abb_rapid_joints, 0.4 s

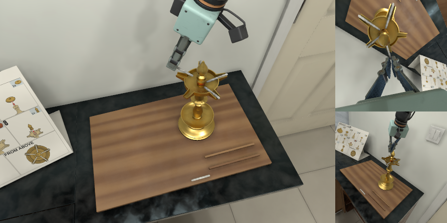R joints 42 35 61 85 -16 62 -44, 601 64 274, 19 31 -93, -86 51 -1, 5. Torso joints 338. Base. Camera 206 119 657, 55 -4 -83, -14 -99 -5
MoveAbsJ [42.3,35.2,60.9,84.6,-16.3,61.9,-44.4], vmax, fine, tool0;
g_MoveTo 5.1;
Set_torso [337.7];
Set_base [0.0,0.0,0.0];

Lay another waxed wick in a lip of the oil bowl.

MoveAbsJ [42.3,35.5,60.7,84.6,-16.4,62.0,-44.5], vmax, fine, tool0;
g_MoveTo 5.4;
Set_base [-0.1,0.1,0.0];
